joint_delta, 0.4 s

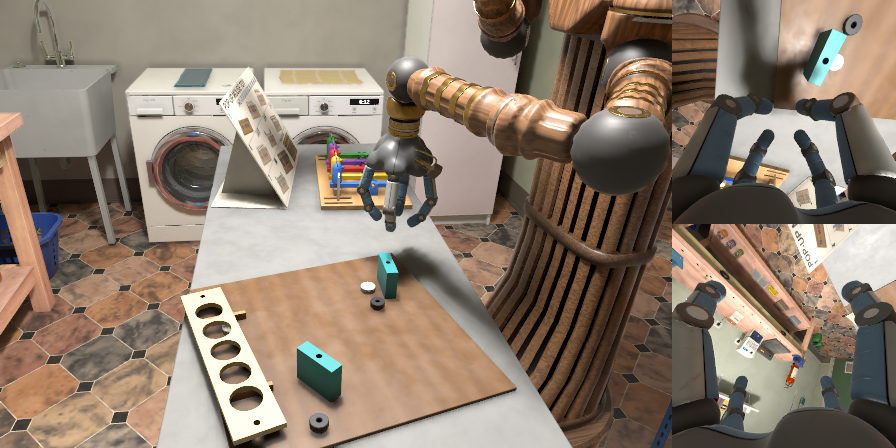R joints -50 115 59 88 -90 -96 -133, 773 -204 615, 57 3 -82, -1 100 3, 195, tips 0 -110 179, 109 0 179, 0 109 179, -109 0 179. L joints 51 87 -91 130 87 -90 -44, 522 164 122, 1 -2 -100, 53 85 -2, 53, tips 0 37 179, 36 0 179, 0 -36 179, -36 0 179. Torso joints 306. Base. Camera 897 1077 611, -23 -85 -46, -97 25 3

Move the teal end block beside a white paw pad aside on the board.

R497493503512504504494500m500500500r500500500 L573504489453498502220499t500500501i500500500m500500500r500500500 T509 B500500500
